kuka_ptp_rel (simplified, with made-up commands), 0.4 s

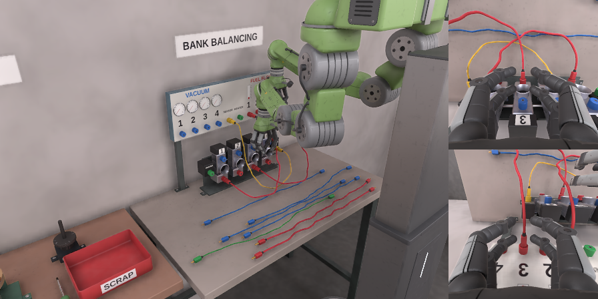R joints -3 26 55 28 56 -142 -35, 624 -173 1077, -2 0 -100, -6 100 0, 23, tips 18 -19 146, 18 20 146, -18 20 146, -18 -20 146. L joints -25 4 62 32 43 -123 -23, 518 -10 956, -2 0 -100, 2 100 0, 23, tips 19 19 146, 18 -20 146, -18 -20 146, -18 20 146. Torso joints 820. Base. Camera -445 889 1590, 73 -52 -43, -59 -81 -3

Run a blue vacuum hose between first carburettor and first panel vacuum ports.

R: PTP_REL {A1 0.02, A2 -0.04, A3 0.12, A4 -0.05, A5 0.05, A6 -0.07, A7 0.03}
R: GRIP(23.1)
L: PTP_REL {A1 -0.04, A2 -0.29, A3 2.18, A4 -0.50, A5 1.37, A6 -2.23, A7 1.41}
L: GRIP(23.4)
